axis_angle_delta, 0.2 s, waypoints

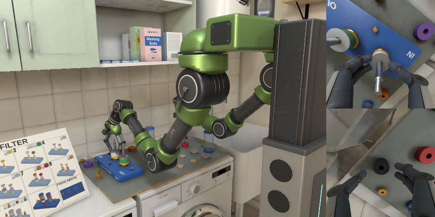R 733 -250 64, 0 0 -100, -78 63 0, 62, tips 0 -40 146, 12 39 147, -12 39 147. L 673 245 91, -2 0 -100, 90 44 -2, 34, tips 0 26 144, 12 -26 146, -12 -24 146. Base. Camera -416 737 546, 79 -58 -21, -60 -80 -3

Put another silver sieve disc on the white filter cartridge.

right position: -0.2 0.1 -2.0; rotation: -0.66 -0.46 -0.59 0.7; gripper: 5.2; thumb: 0.0 0.5 0.0; index: 0.0 -0.5 0.0; middle: 0.0 -0.5 0.0
left position: 0.0 0.0 0.2; gripper: 2.1; thumb: 0.0 0.1 0.0
base: 0.0 0.0 0.0
